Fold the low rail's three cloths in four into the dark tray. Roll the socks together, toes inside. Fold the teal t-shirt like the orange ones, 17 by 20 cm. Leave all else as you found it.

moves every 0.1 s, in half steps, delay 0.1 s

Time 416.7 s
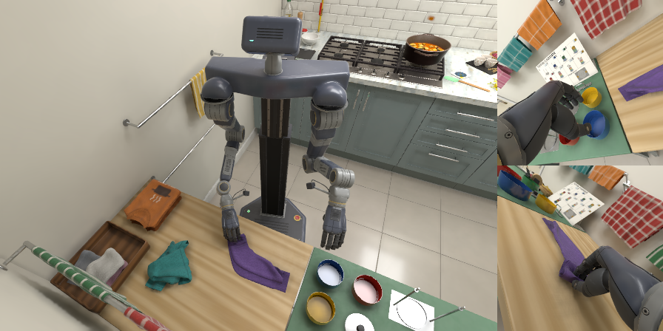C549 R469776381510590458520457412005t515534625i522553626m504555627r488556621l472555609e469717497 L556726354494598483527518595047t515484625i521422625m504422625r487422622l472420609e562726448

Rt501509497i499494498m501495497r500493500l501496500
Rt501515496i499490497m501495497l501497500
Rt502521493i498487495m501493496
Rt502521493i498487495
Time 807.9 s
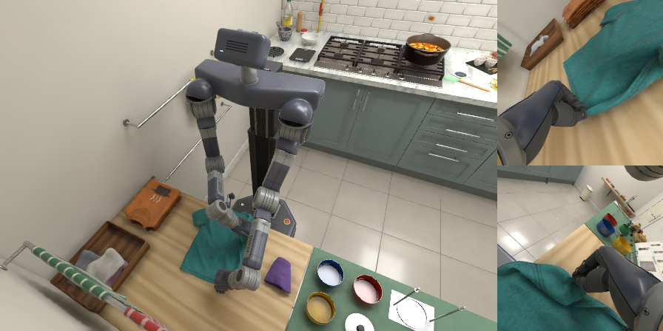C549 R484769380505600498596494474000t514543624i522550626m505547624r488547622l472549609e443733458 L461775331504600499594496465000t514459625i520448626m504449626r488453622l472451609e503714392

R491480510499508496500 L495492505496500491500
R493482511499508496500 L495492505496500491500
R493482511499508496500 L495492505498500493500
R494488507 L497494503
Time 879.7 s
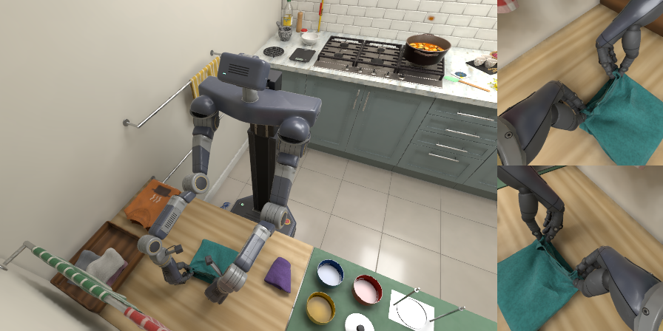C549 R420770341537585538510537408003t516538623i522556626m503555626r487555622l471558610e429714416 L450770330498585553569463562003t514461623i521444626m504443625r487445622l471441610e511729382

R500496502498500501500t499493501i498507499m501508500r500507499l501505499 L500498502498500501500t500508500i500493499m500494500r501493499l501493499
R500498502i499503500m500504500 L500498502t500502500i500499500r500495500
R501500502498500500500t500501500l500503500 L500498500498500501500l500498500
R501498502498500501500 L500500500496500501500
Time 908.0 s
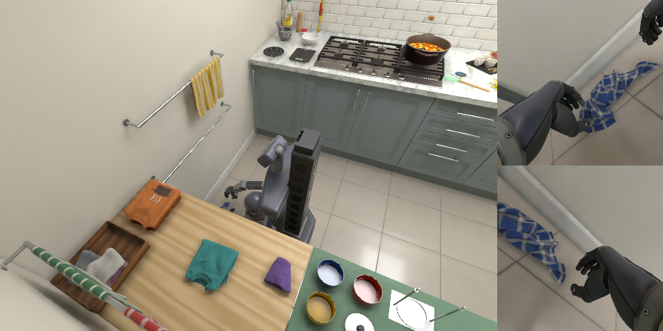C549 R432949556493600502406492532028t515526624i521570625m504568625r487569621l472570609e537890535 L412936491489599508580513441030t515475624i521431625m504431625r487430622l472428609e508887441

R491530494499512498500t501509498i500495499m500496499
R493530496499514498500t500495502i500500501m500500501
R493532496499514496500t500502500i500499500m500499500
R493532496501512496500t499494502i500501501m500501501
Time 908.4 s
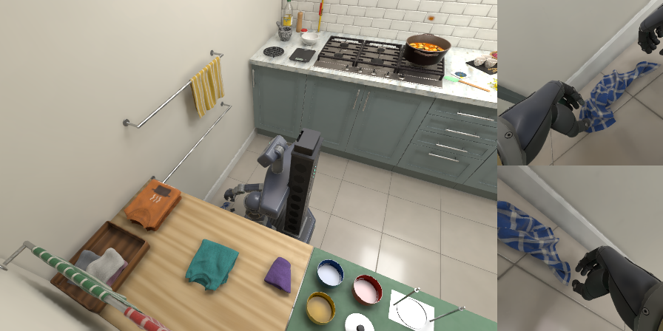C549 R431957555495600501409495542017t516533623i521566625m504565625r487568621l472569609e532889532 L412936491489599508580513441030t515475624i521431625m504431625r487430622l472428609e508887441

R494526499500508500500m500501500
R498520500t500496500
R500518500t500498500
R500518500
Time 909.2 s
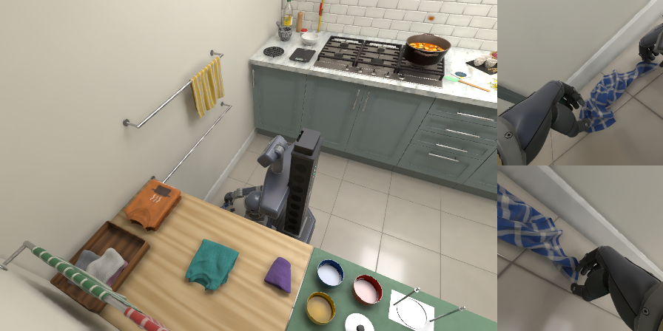C549 R429968554497600501412496547025t515527625i521567626m504567625r487568621l472569609e526888528 L412936491489599508580513441030t515475624i521431625m504431625r487430622l472428609e508887441

R500510500
hold
hold
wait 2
Re501502511
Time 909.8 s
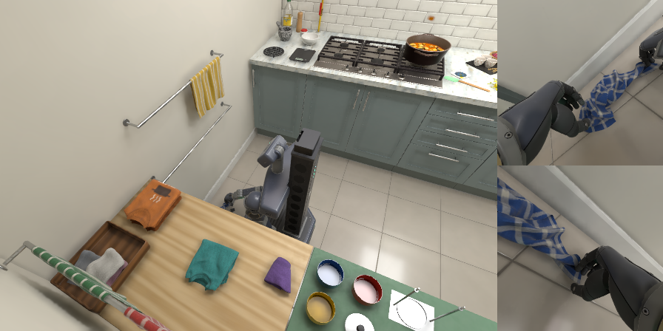C549 R429970554496600501412496547025t515527625i521567626m504567625r487568621l472569609e524888528 L412936491489599508580513441030t515475624i521431625m504431625r487430622l472428609e508887441

hold
Re502502515
Re503502519
hold
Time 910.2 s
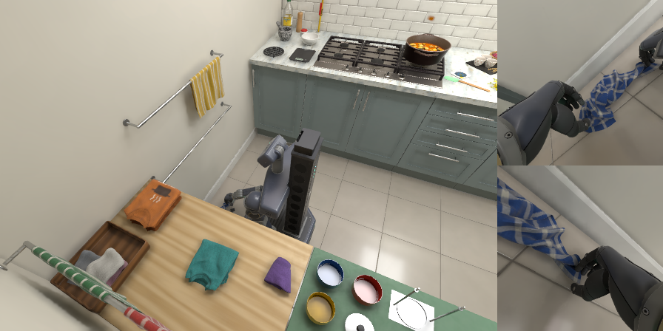C549 R429970554496600502412496547025t515527625i521567626m504567625r487568621l472569609e525888530 L412936491489599508580513441030t515475624i521431625m504431625r487430622l472428609e508887441

R500502500
R500506500
hold
R500504500e499502506
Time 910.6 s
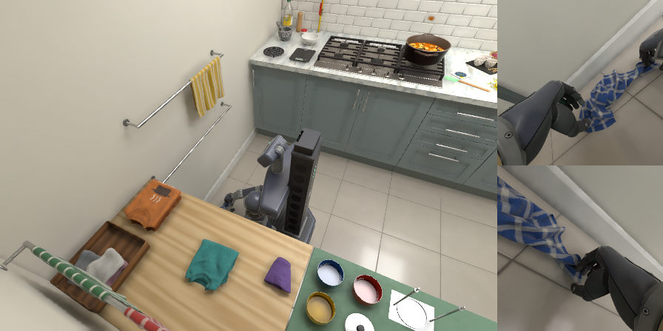C549 R429971554497600502412496547025t515527625i521567626m504567625r487568621l472569609e525888532 L412936491489599508580513441030t515475624i521431625m504431625r487430622l472428609e508887441

R498504500
R500504500
R500502500500500500500
R500504500
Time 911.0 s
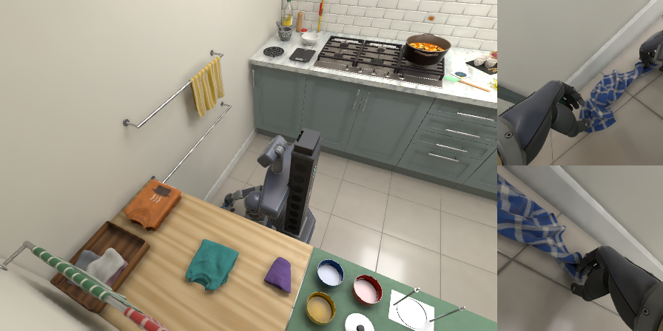C549 R429972554496600502412496547025t515527625i521567626m504567625r487568621l472569609e524888532 L412936491489599508580513441030t515475624i521431625m504431625r487430622l472428609e508887441

R500504500
R500504500
R502506500
R502508500
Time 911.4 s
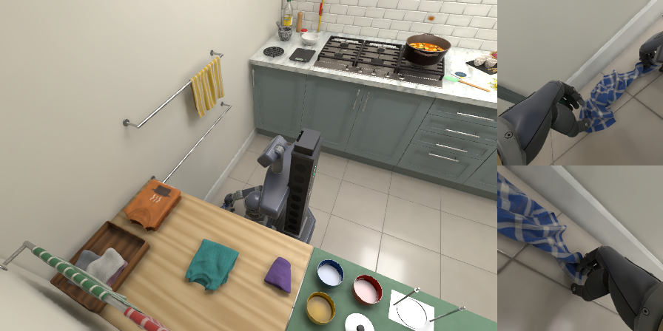C549 R429973554497600501412496547025t514526625i521567626m504567625r487568621l472569609e524888532 L412936491489599508580513441030t515475624i521431625m504431625r487430622l472428609e508887441

R502500500
hold
Rt501501499
hold
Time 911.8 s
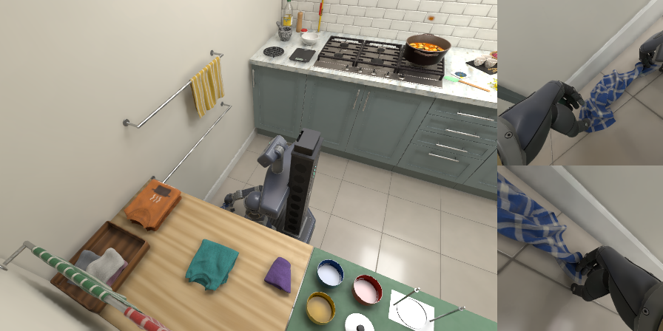C549 R429973554497600501412497547025t515526625i521567626m504567625r487568621l472569609e524888532 L412936491489599508580513441030t515475624i521431625m504431625r487430622l472428609e508887441

hold
Rt501501500
R502498500t500503501i500494500m500495500r500496500l500495500
hold
Rt500504500i500494500m500495500r500496500l500495500
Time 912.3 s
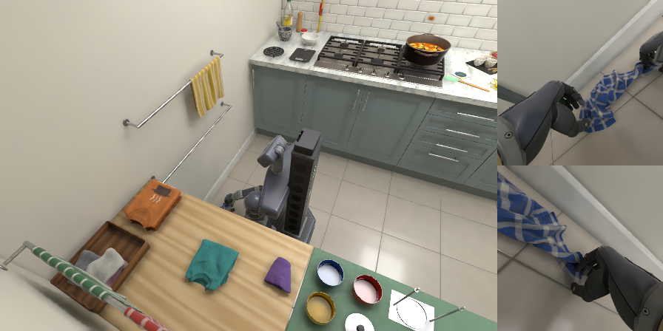C549 R429973554497600501412496547023t515528624i521565626m504566625r487567621l472568609e524888532 L412936491489599508580513441030t515475624i521431625m504431625r487430622l472428609e508887441

Rt499505500i500494500m500495500r500496500l501495500
Rt500506500i500494500m500495500r500496500l501495500
Rt500505500i500494500m500495500r500496500l500495500
Rt500506500i500493500m500495500r500496500l500495500
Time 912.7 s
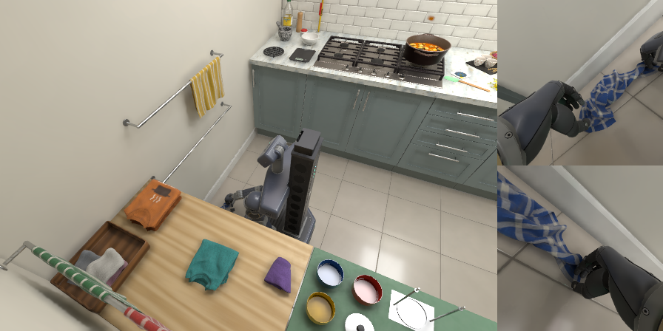C549 R429973554497600501412496547011t515532625i521557626m504559625r487561621l473561609e524888532 L412936491489599508580513441030t515475624i521431625m504431625r487430622l472428609e508887441

Rt500506499i500493499m500495500r500496500l500495500
R500502500t500507499i500492498m500495500r500495500l500495500
Rt500506500m500494500r500495500l500495500
R500502500m500494500r500495500l500495500
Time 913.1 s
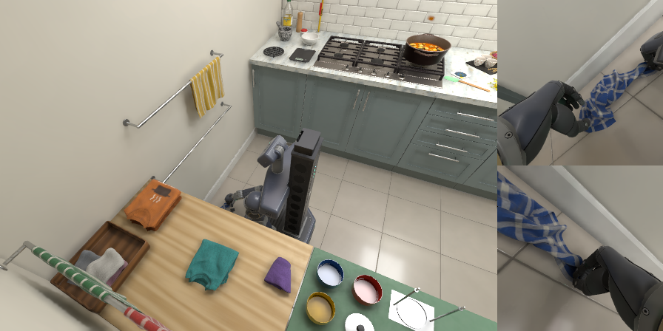C549 R429973554497600502412496547000t515537625i521549625m504553626r487556621l472555609e524888532 L412936491489599508580513441030t515475624i521431625m504431625r487430622l472428609e508887441

Rt500508499r500495500l500496500
Rt500509498r501495500
Rt501514495i499494497m500497498r501496500
R501502502t503524490i498488495m501494497
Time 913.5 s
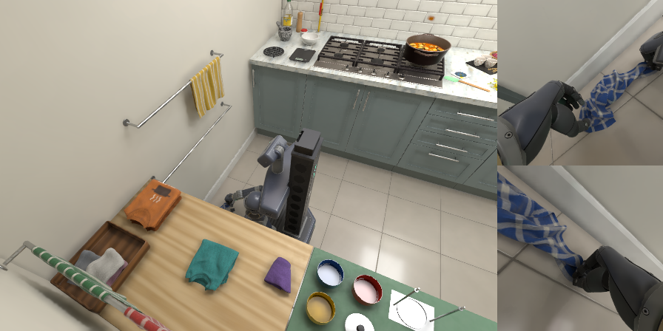C549 R429973554497600501412497547000t514539626i522549625m504547626r487549622l472549609e524888532 L412936491489599508580513441030t515475624i521431625m504431625r487430622l472428609e508887441

R501500502t504532484i497483492m501492495
Rt504530486
R498500501
R496500501t505527487m502493496
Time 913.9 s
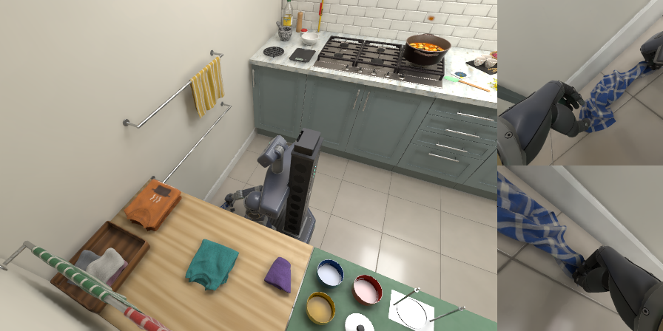C549 R429973554497600501412497547000t513544624i522548625m503546625r488547622l472549609e524888532 L412936491489599508580513441030t515475624i521431625m504431625r487430622l472428609e508887441

R496500501
R495502503
hold
R498502501
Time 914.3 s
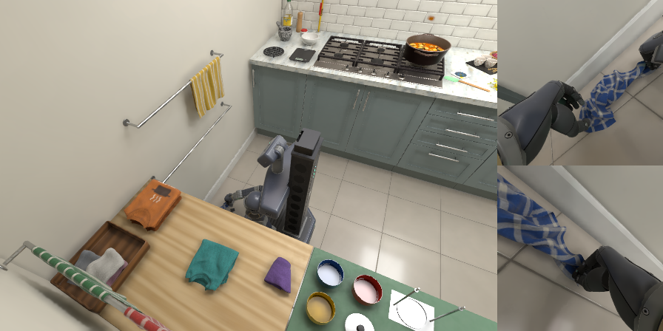C549 R428973555497600502412496547000t514546624i523548625m504546625r488547621l472549609e523888532 L412936491489599508580513441030t515475624i521431625m504431625r487430622l472428609e508887441

R497502503
R495502503
R495500503
hold
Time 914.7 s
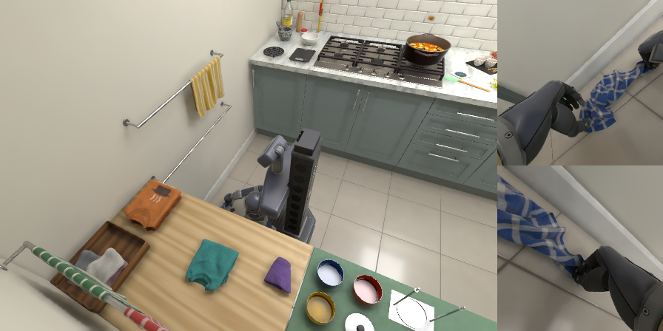C549 R427973555497600502412496547000t514546624i523548625m504546625r488547621l472549609e521888532 L412936491489599508580513441030t515475624i521431625m504431625r487430622l472428609e508887441

hold
R500502500
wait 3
R500494500
R502488499
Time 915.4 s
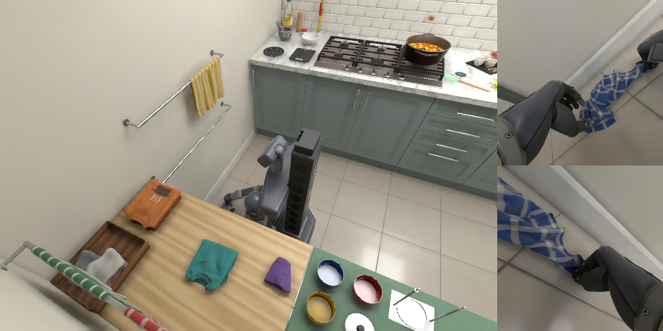C549 R427973556497600502412496547000t514546623i523548625m504546625r488547621l472549609e521888532 L412936491489599508580513441030t515475624i521431625m504431625r487430622l472428609e508887441

R500484498
R500482498501500502500
R500482498
R502484499t501497501i498500500m500503501r500502500l500501500
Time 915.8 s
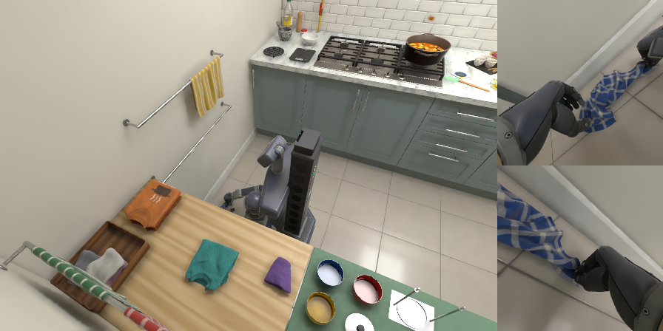C549 R427970555496600502412495547000t514546623i523548625m504546625r488547621l472549609e523888532 L412936491489599508580513441030t515475624i521431625m504431625r487430622l472428609e508887441

R500484498i498502500m500504500r500504500l500504500
R500480498
R502470499501500502500t501504499i499496499m500502500
R503460497503500505500t501506497i500496498m500501500
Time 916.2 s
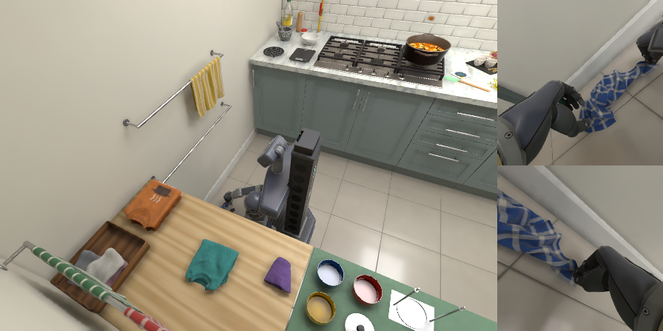C549 R427965555495600502412495547000t514543624i521551626m504548624r488551621l472553609e526889533 L412936491489599508580513441030t515475624i521431625m504431625r487430622l472428609e508887441

R501456494503498505500t501503498i500498499m499501500
R501456494503498505500t500500499i500498499m499501501
R503454495t500501499
R503454495501500504500
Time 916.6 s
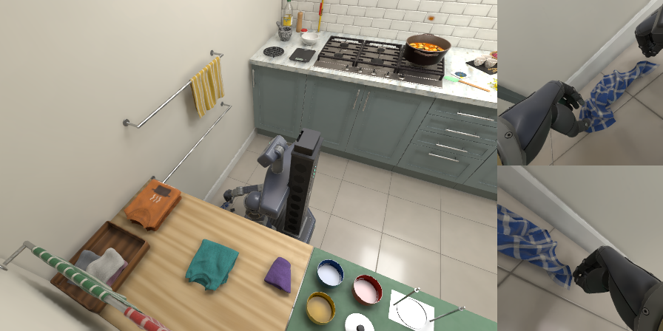C549 R428956554492600504412491546000t514544623i522552626m503549625r488551621l472553609e531889534 L412936491489599508580513441030t515475624i521431625m504431625r487430622l472428609e508887441

R503456495503500505500m500501500
R503456495503498505500
R501454494501498504500
R503456497501500504500
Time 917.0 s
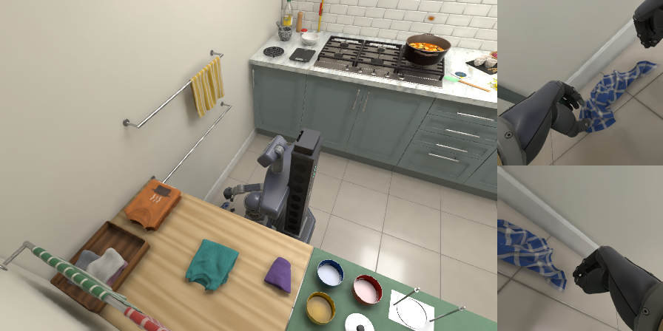C549 R428946553488599506412487545000t514544623i522552626m503549625r488551621l472553609e535890536 L412936491489599508580513441030t515475624i521431625m504431625r487430622l472428609e508887441

R503456497503500505500
R503454495
R503454495503498503500t500501499
R503456495503498505500m500501501
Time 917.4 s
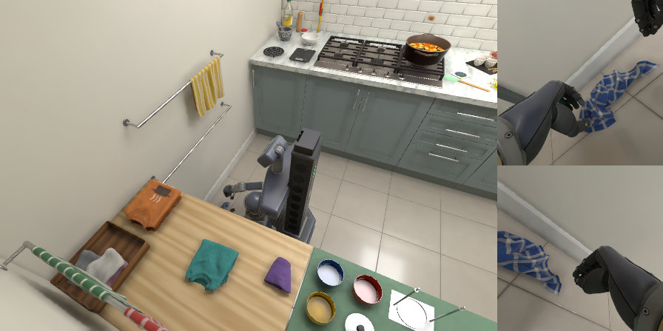C549 R429936552485599507412484545000t514544623i522552626m503549625r488551621l472553609e538890537 L412936491489599508580513441030t515475624i521431625m504431625r487430622l472428609e508887441

R503456495503500505500i500499500
R503454495501500504500
R503454495501500504500
R503456495503498505500i500498499
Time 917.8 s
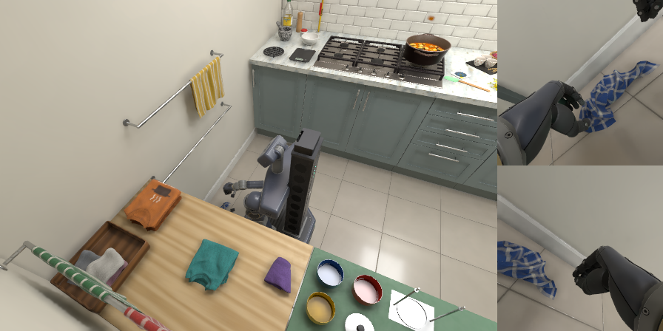C549 R429926551482598509413480544000t514544623i522552626m503550625r488551621l472553609e540890538 L412936491489599508580513441030t515475624i521431625m504431625r487430622l472428609e508887441

R501456494503498505500
R501454494503500505500
R501454494
R503458497501500502500
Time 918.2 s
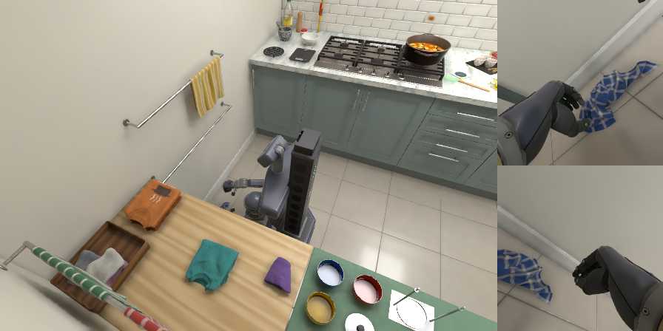C549 R430916550478597511413476543000t514544622i523552626m503550625r488551621l472553609e541890538 L412936491489599508580513441030t515475624i521431625m504431625r487430622l472428609e508887441

R502474499501498502500
hold
hold
hold
R500520502496514499500t500499500i501500500m500502500r499501500l500501500
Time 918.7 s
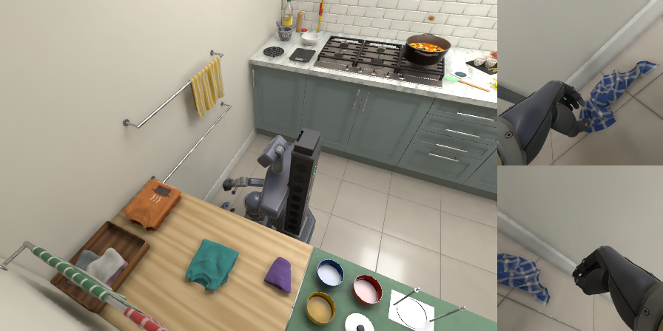C549 R430911549477597511413474542000t514544622i523552626m503550625r488551621l472553609e540890538 L412936491489599508580513441030t515475624i521431625m504431625r487430622l472428609e508887441

R497542503495526497500t500492501i500507501m499509501r499508501l499507500
R497548503493528494500t500483501i500514501m499514500r500510500l500513500
R499548504493530494500t500483501i500516501m500515500r500514500
R499548504493530496500i499510500m501510500r500508499l500508500
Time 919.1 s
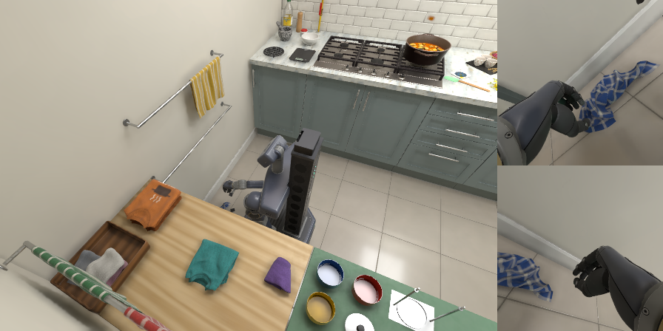C549 R430919550482598511420479556007t514536623i523558627m503558626r487558622l471560609e538890537 L412936491489599508580513441030t515475624i521431625m504431625r487430622l472428609e508887441

R499548506493528496500i499504499r500506500l501506500
R499548506493528494500l501504500
R497548505493530494500t501500500i499500499
R499548506493530494500
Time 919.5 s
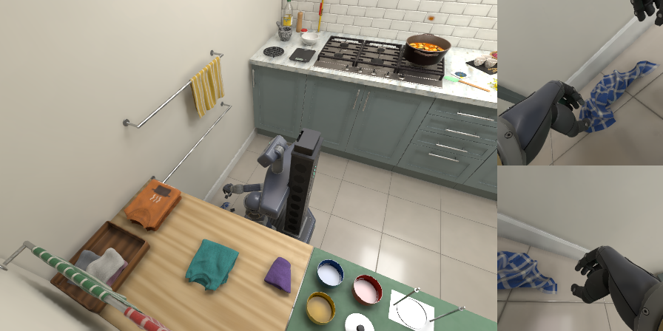C549 R430930551488599509434485574028t514525624i522568626m504568626r487567622l472570609e532889535 L412936491489599508580513441030t515475624i521431625m504431625r487430622l472428609e508887441

R499548504493528496500t501501501i499499500
R499548504495528497500e467492477
R497548505495528495500m500499500e461490476
R497550503493528494500
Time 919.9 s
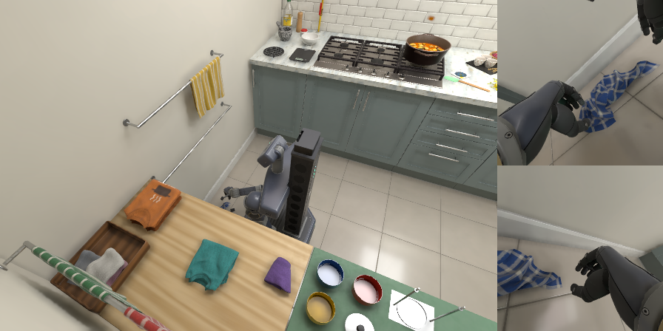C549 R429941552493600506452491587027t515526624i521567626m504568626r487567622l473570609e525888531 L412936491489599508580513441030t515475624i521431625m504431625r487430622l472428609e508887441

R498548508493530494500
R498548508493530496500
R499546504493526496500
R500536502497516497500
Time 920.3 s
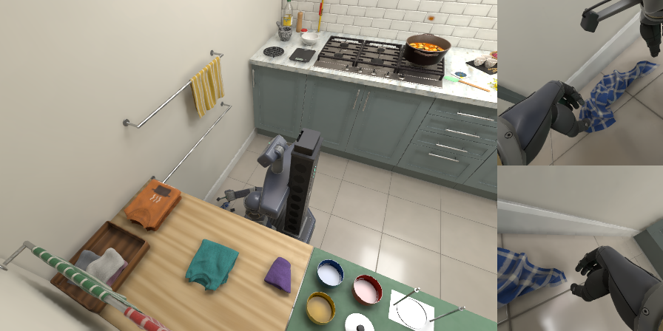C549 R429953553498600502473498596026t515526625i521567626m504567626r487567622l473570609e515885527 L412936491489599508580513441030t515475624i521431625m504431625r487430622l472428609e508887441

R500524502
R500520502
R498520500
R500520500
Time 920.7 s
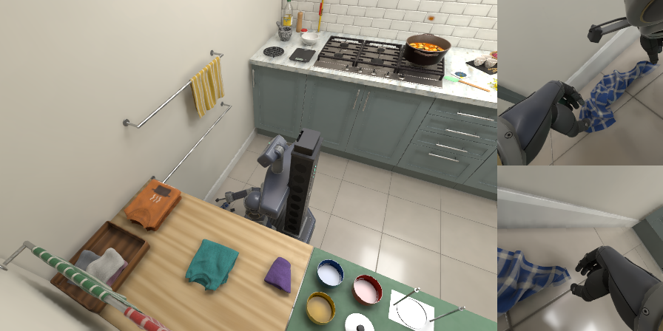C549 R429959553500600500480500598026t515526625i521567626m504567626r487567622l473570609e510884526 L412936491489599508580513441030t515475624i521431625m504431625r487430622l472428609e508887441

R500520500
R500522500
R498522500
R498520501
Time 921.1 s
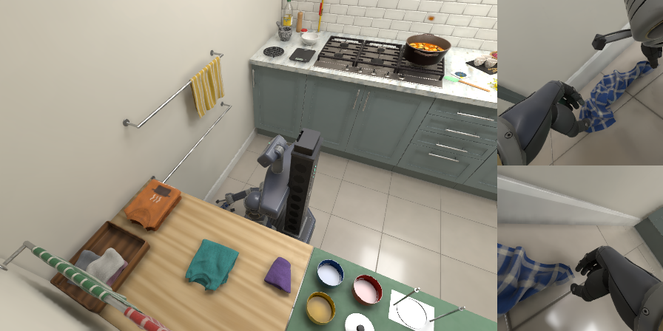C549 R429964553500600500480500598026t515526625i521567626m504567626r487567622l473570609e507883527 L412936491489599508580513441030t515475624i521431625m504431625r487430622l472428609e508887441

R500520502
R500520500
R498518500
R493512502
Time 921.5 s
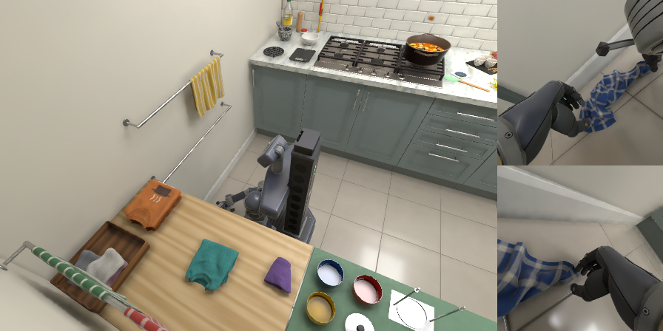C549 R428969554500600500480500598026t515526625i521567626m504567626r487567622l473570609e504881528 L412936491489599508580513441030t515475624i521431625m504431625r487430622l472428609e508887441

R488504505
R488500505
R489498503
R489498503
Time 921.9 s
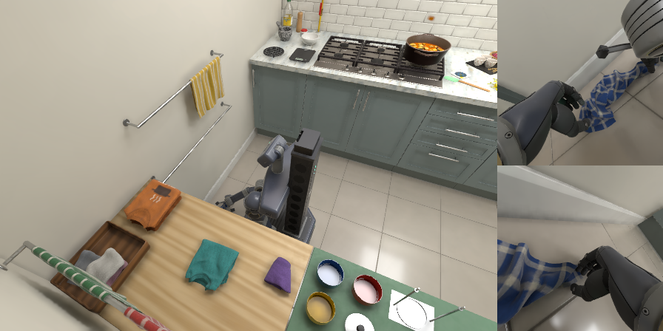C549 R426971554500600500480500598026t515526625i521567626m504567626r487567622l473570609e499879529 L412936491489599508580513441030t515475624i521431625m504431625r487430622l472428609e508887441

R489498503
R493498502
hold
hold
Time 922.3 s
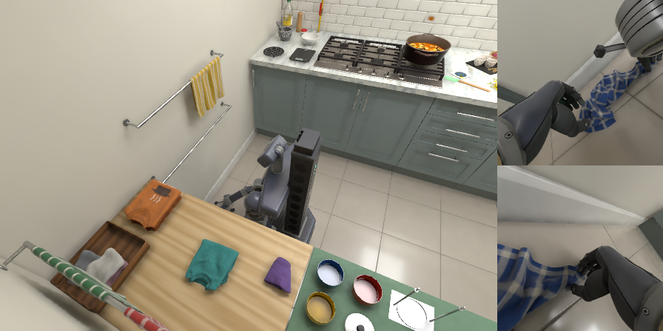C549 R424971555500600500480500598026t515526625i521567626m504567626r487567622l473570609e496877530 L412936491489599508580513441030t515475624i521431625m504431625r487430622l472428609e508887441

hold
R500500500
R500504500
R500504500
R500504500
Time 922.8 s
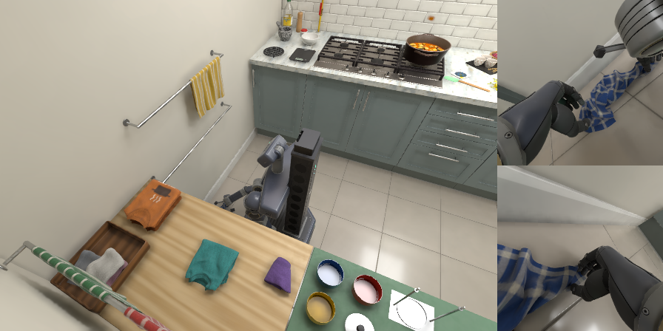C549 R424972555500600500480500598026t515526625i521567626m504567626r487567622l473570609e495876530 L412936491489599508580513441030t515475624i521431625m504431625r487430622l472428609e508887441

R500504500
R500502500
R500502500
R500504500
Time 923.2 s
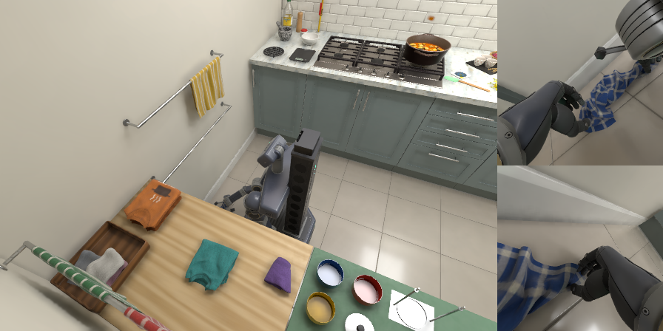C549 R424973555500600500480500598026t515526625i521567626m504567626r487567622l473570609e494876530 L412936491489599508580513441030t515475624i521431625m504431625r487430622l472428609e508887441

R500498500
Rt501501500m500501500
hold
hold
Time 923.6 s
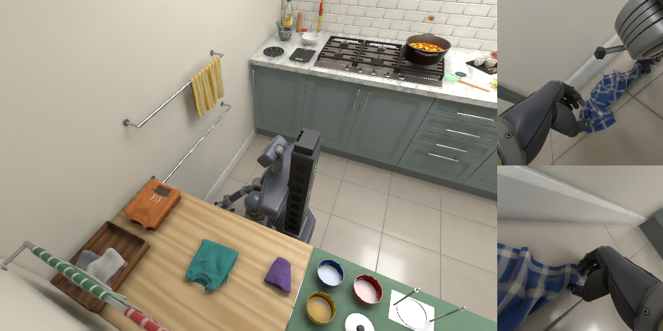C549 R424973555500600500480500598026t515526625i521567626m504567626r487567622l473570609e493875530 L412936491489599508580513441030t515475624i521431625m504431625r487430622l472428609e508887441

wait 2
R502500500t500503500i500497500m500498500r500498500l500498500
Rt500506500i500494500m500495500r500495500l500495500
R502502500i500494500m500495500r500495500
Rt500506500i500493500m500494500r500495500l500495500
R502504499t500506500i500493500m500494500r500495500l500495500
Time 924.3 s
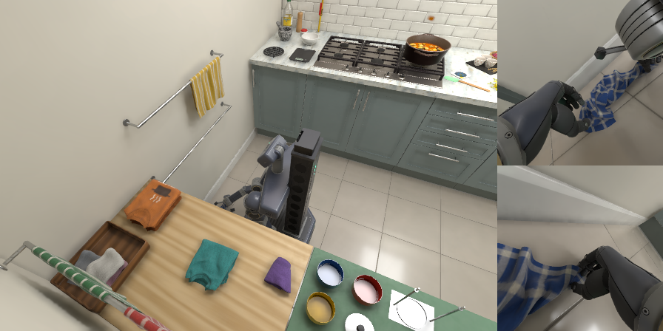C549 R424973555500600500480500598018t515530625i521563626m504563626r487563622l473566609e493875531 L412936491489599508580513441030t515475624i521431625m504431625r487430622l472428609e508887441

Rt500507499i500492499m500494499r500495500l500495500
Rt501507499i500491499m500494500r500495500l500494500
Rt501507499i500492499m500495500r500495500l500494500
R504502499i500493499m500495500r500495500l500494500
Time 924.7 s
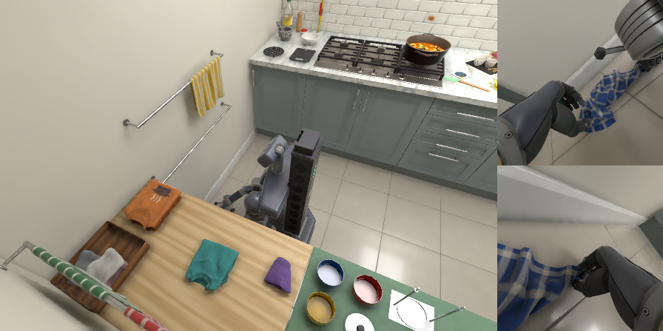C549 R423973555499600500480499598006t514535625i521555626m504556625r487557622l472559609e493875531 L412936491489599508580513441030t515475624i521431625m504431625r487430622l472428609e508887441

Rt500505500i500493498m500494500r500494500l500494500
Rt500505500i500498499m500494500r500494500l500494500
Rt500507499m500495499r500495500
R502504499t501510496i499492497m501497498
